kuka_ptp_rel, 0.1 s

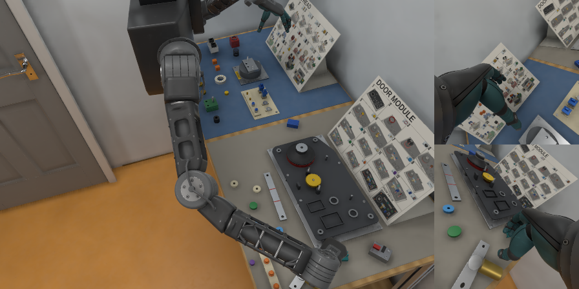R joints -8 60 18 60 98 -77 -86, 383 -672 67, 1 0 -100, 72 69 0, 42, tips 15 18 124, 24 75 125, 6 75 125, -10 40 66. L joints 6 42 -2 142 41 -96 25, 417 252 254, 0 -1 -100, -98 20 -1, 96, tips 15 12 123, 21 -106 124, 4 -106 125, -13 -107 122. Torso joints 466. Base. Camera 109 -1035 1097, 1 64 -77, 99 -10 -8

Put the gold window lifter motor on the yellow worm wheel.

R: PTP_REL {A1 0.56, A2 0.05, A3 0.25, A4 -2.87, A5 0.37, A6 -1.19, A7 -3.06}
R: GRIP(42.0)
L: PTP_REL {A1 0.05, A2 -0.01, A3 -0.03, A4 -0.03, A5 -0.01, A6 0.00, A7 0.00}
